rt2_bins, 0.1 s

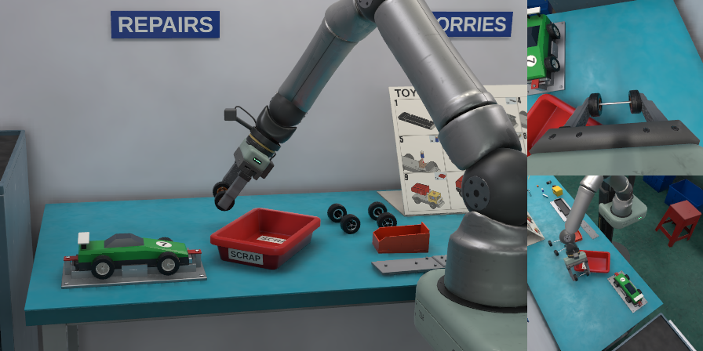R 375 -524 80, 58 -4 -81, -7 -100 0, 81. Base. Camera 602 1069 562, -18 -95 -26, -98 19 2

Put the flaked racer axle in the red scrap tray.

0 119 143 128 129 129 124 70 128 128 128
